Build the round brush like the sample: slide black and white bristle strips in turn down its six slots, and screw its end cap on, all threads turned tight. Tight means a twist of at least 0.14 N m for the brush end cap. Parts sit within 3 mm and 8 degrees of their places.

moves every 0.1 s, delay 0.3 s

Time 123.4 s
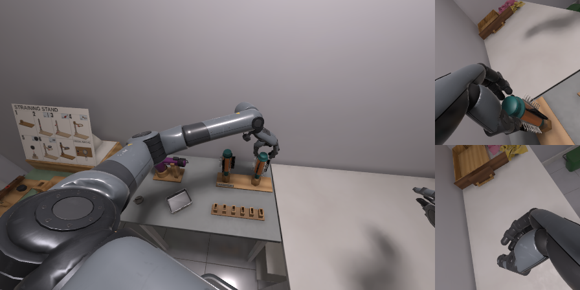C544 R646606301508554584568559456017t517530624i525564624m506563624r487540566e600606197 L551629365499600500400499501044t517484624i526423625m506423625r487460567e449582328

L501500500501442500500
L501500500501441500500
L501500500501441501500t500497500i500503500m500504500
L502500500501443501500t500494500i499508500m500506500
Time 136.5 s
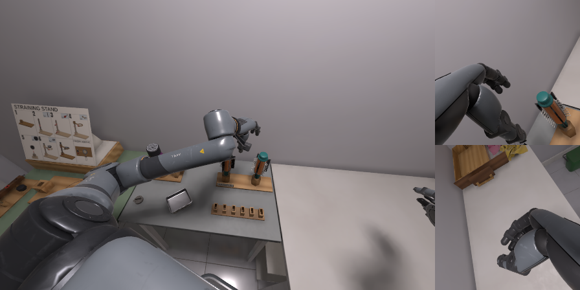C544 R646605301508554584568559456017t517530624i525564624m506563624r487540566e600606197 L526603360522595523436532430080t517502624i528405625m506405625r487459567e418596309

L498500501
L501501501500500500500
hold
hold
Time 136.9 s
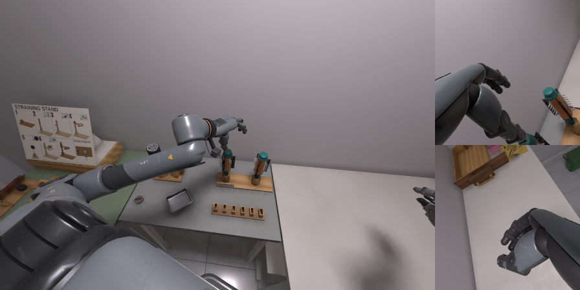C544 R646605301508554584568559456017t517530624i525564624m506563624r487540566e600606197 L515599358531591529433542439080t517502624i528405625m506405625r487459567e403593298

hold
hold
hold
hold
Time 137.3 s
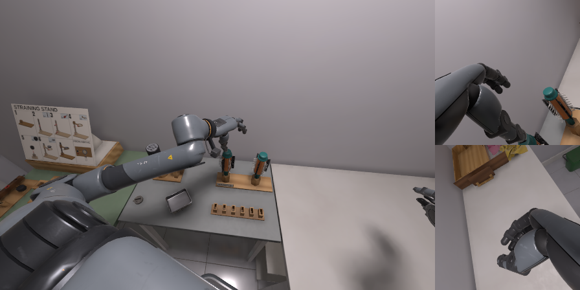C544 R646606301508554584568559455017t517530624i525564624m506563624r487540566e600606197 L514599358531591529433542439080t517502624i528405625m506405625r487459567e402593298

hold
hold
hold
hold
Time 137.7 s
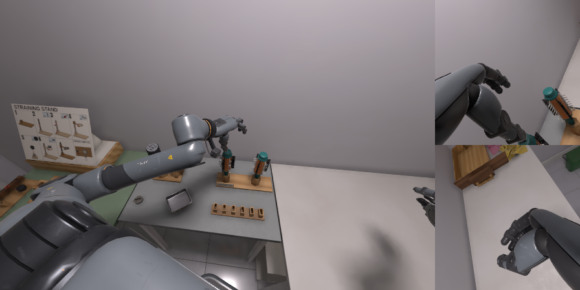C544 R646606301508554584568559455017t517530624i525564624m506563624r487540566e600606197 L514599358531591529433542439080t517502624i528405625m506405625r487459567e402593298

hold
hold
hold
hold
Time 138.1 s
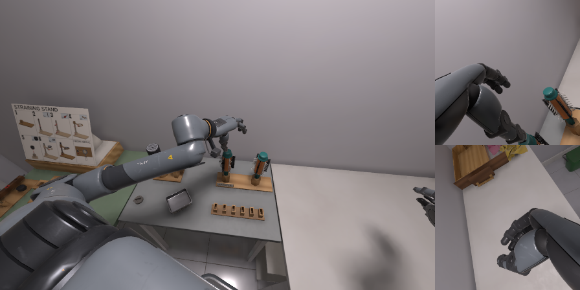C544 R646606301508554584568559455017t517530624i525564624m506563624r487540566e600606197 L515599358531591529433542439080t517502624i528405625m506405625r487459567e403593298

hold
hold
hold
hold
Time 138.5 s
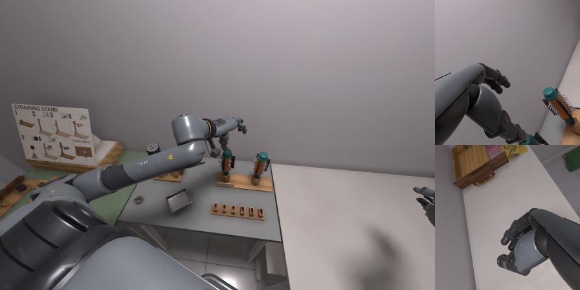C544 R646606301508554584568559455017t517530624i525564624m506563624r487540566e600606197 L514599358531591529433542439080t517502624i528405625m506405625r487459567e402593298

done
